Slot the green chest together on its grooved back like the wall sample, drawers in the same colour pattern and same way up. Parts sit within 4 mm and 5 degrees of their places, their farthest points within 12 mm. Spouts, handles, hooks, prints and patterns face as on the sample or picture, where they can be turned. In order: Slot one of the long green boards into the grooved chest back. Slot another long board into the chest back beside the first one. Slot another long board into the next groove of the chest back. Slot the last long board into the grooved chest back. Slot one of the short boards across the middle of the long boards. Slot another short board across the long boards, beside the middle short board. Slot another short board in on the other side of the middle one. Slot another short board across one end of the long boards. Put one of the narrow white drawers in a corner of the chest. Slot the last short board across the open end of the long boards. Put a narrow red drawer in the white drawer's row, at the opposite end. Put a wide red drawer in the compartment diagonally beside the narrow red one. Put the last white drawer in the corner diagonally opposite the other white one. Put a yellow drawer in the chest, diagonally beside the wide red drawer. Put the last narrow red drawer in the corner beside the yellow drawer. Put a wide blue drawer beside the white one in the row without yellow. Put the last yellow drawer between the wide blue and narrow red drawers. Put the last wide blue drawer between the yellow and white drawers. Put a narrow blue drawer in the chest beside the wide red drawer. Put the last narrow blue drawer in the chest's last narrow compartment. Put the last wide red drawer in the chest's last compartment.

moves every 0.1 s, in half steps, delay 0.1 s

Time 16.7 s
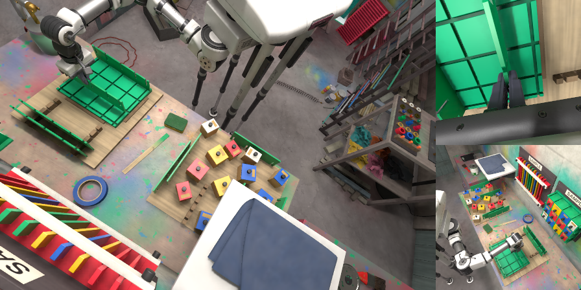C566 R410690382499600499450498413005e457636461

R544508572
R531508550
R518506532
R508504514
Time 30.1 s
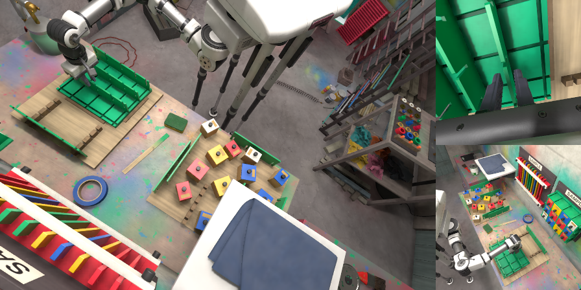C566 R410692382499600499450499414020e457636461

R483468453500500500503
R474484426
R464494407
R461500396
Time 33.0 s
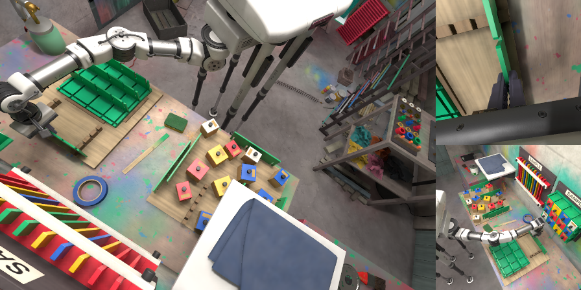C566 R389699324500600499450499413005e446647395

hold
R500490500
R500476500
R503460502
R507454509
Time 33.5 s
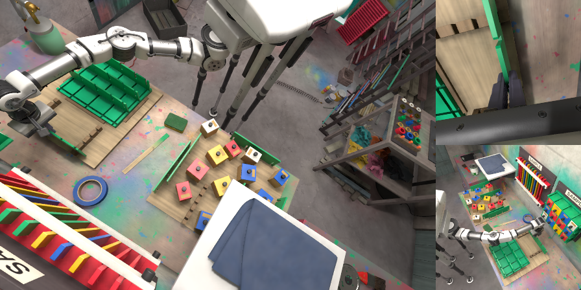C566 R389696324500600499450499413005e446646395

R518462532
R532476556
R545490582
R554500594
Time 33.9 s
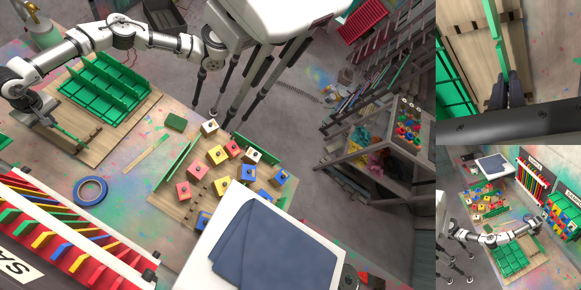C566 R393689331499600499450498413005e445641403

R558506599e506476631
R558508599
R554508590
R547510578
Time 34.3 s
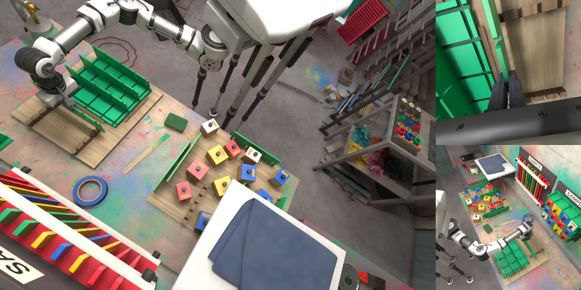C566 R404690351499600499450498413005e446636429

R533510554
R521508535
R510504515
R503502506501500498500
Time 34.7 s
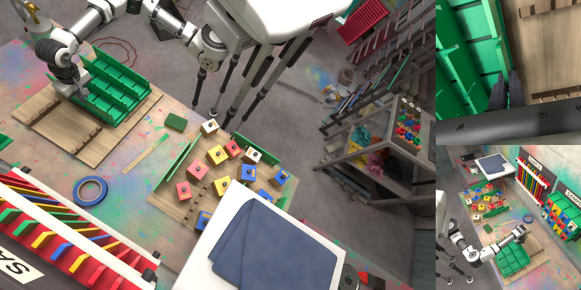C566 R410692361500600499450499413005e449635443

hold
hold
hold
R500504500
R500510500502500501500
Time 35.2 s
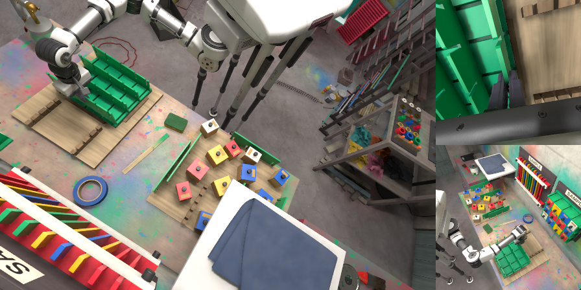C566 R411692361500600499450499413005e450636444

R500512500
R501512498502500501500
R501512498
R500514500
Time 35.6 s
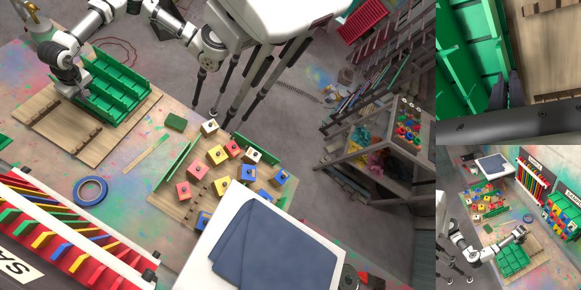C566 R411694361500600500450500413005e449636443

R499514502
R499512502
R499514502501500498500
hold
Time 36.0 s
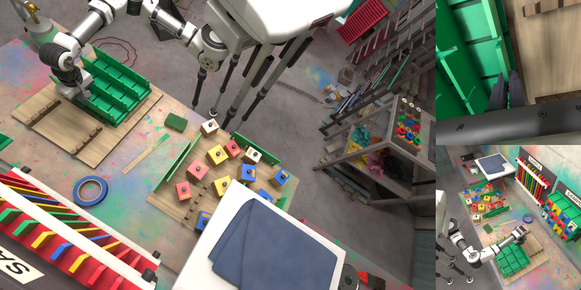C566 R411696361500600500450500413005e449637444

hold
hold
R497516501
R497524501
R498532499
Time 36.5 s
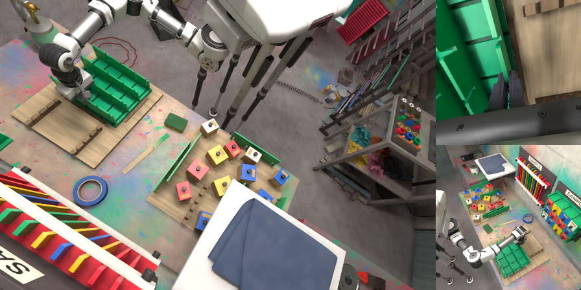C566 R411696361500600500450500413005e449637443

R498534499
R500532500
hold
hold
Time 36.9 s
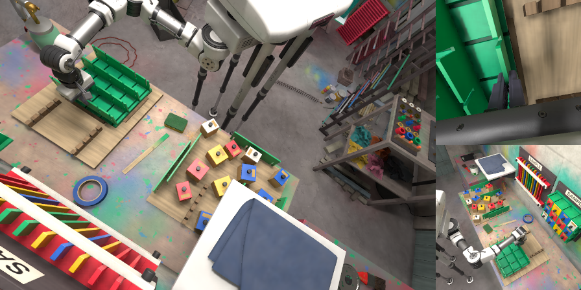C566 R411698361500600500450500413005e448638443

hold
R498518499
R498510499500500500515
R498506499
R500502500500500500500
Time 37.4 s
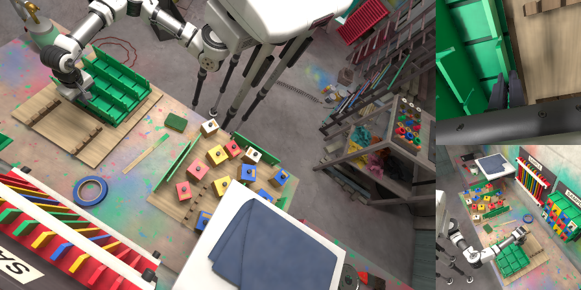C566 R411698361501600500450500413005e449638444

hold
hold
hold
hold
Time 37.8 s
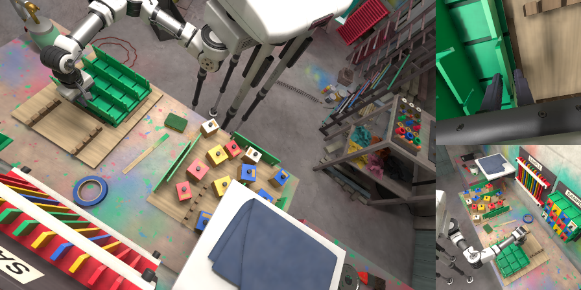C566 R411698361501600500450500413020e449638444

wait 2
R500488500
R500474500
R502462497
R509460493500504500492
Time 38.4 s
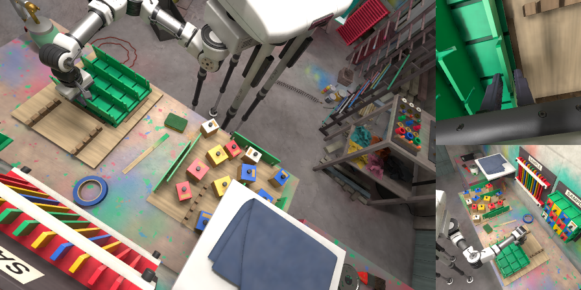C566 R411695361501600500450500413020e449637444

R527468481500514500500
R547482467500524500500
R567494453500534500500e494502483
R578500446500538500500e492508479
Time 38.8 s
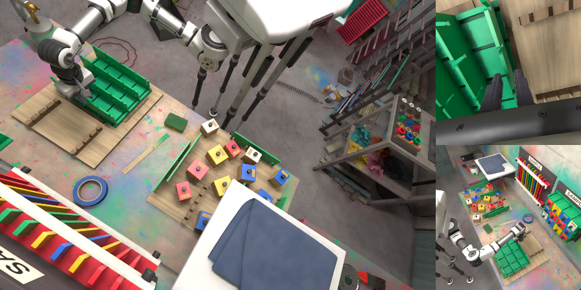C566 R415689358500600500443500418020e450633442

R582500444500542500500
R582500444500542500500e492498465
R582500444498542499500e489510463
R582502444498542499500e491506460
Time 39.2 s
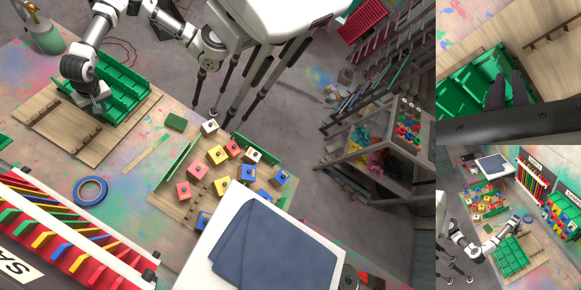C566 R431689347500600500422500437012e449633436

R579502444500542500500
R582500444500542500500e495494449
R582500444498542499500e492508447
R582500444498542499500e495504441
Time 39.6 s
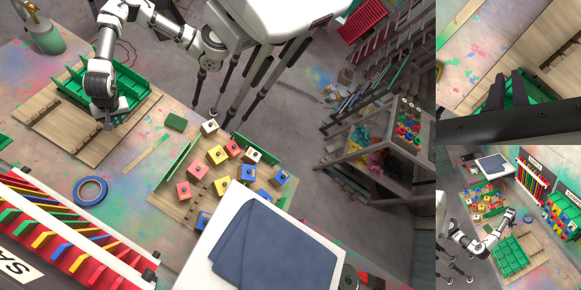C566 R448689336500600500408500461012e447633427

R582500444498542499500e500494440
R582500444500542500500e498506432
R582500444500542500500e500510428
R582502444500542500500
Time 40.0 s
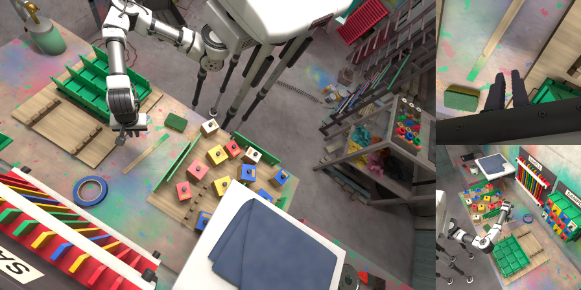C566 R464689326501600499401500489012e447633415

R582500444498542499500
R582500444497542501500e512506424
R581500445497542501500e513514422
R581502445500542500500
